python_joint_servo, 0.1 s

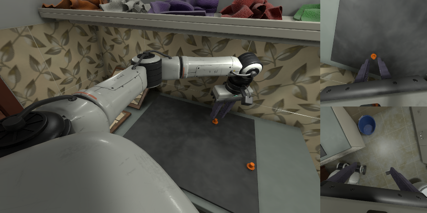R joints 135 61 -117 102 -67 98 -142, 419 -336 220, 0 0 -100, 0 -100 0, 128. L joints 86 38 -85 72 -108 93 -83, 594 326 57, 10 22 -97, -90 43 0, 32. Torso joints 314. Base. Head 56 38. Camera 118 72 476, 44 65 -62, 83 -56 0
right.servo_j([2.348, 1.064, -2.047, 1.788, -1.177, 1.711, -2.477])
right.gripper.move(0.128)
left.servo_j([1.500, 0.666, -1.485, 1.250, -1.881, 1.627, -1.444])
left.gripper.move(0.032)
torso.move(0.314)
base.move(0.000, 0.000, 0.000)
head.move(0.978, 0.663)

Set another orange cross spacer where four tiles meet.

left.servo_j([1.493, 0.669, -1.486, 1.253, -1.884, 1.620, -1.441])
